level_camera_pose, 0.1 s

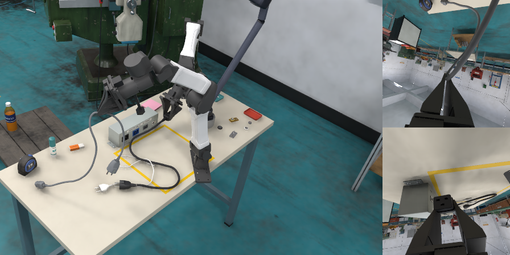R 40 1113 1496, -40 74 -54, 82 2 -58, 32. L -189 796 1052, -85 44 -30, 36 7 -93, 5. Camera 2039, 8 61 79, 99 -13 0
R510778624460574446582502442032 L453699513415544470536507407005

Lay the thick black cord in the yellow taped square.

R511779625461575446582502443028 L450711513419552473535508407000
